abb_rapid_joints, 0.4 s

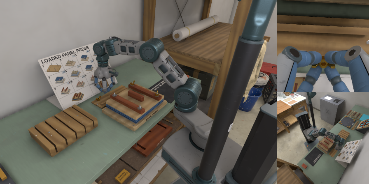R joints 6 -35 40 64 0 75 -35, 647 223 53, 0 0 -100, 43 90 0, 15, tips 0 -16 157, 18 0 157, 0 17 157, -16 0 157. Torso joints 545. Base. Camera -270 623 666, 69 -49 -54, -56 -82 2
MoveAbsJ [5.5,-35.0,40.5,64.4,-0.1,74.8,-35.0], vmax, fine, tool0;
g_MoveTo 14.8;
Set_thumb [0.0,-16.3,156.5];
Set_index [17.7,0.0,156.5];
Set_middle [0.0,17.5,157.4];
Set_ring [-16.1,0.0,157.3];
Set_torso [545.4];
Set_base [0.0,0.0,0.0];

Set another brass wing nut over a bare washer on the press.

MoveAbsJ [12.1,-47.9,22.2,80.0,-0.4,77.8,-52.5], vmax, fine, tool0;
g_MoveTo 0.5;
Set_thumb [0.0,-12.8,154.9];
Set_index [11.5,0.0,153.8];
Set_middle [0.0,8.5,153.6];
Set_ring [-8.4,0.0,153.6];
